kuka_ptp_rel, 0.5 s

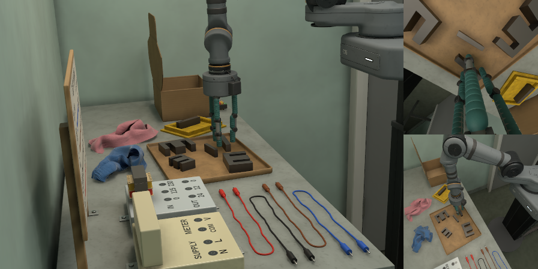R joints 35 -15 57 124 -2 -1 -106, 463 -189 31, 0 0 -100, 100 -2 0, 46. Torso joints 875. Camera 809 1336 537, -17 -94 -30, -98 20 -5

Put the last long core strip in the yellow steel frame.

PTP_REL {A1 -0.02, A2 0.03, A3 0.25, A4 -0.36, A5 -0.04, A6 0.13, A7 -0.04}
GRIP(13.9)
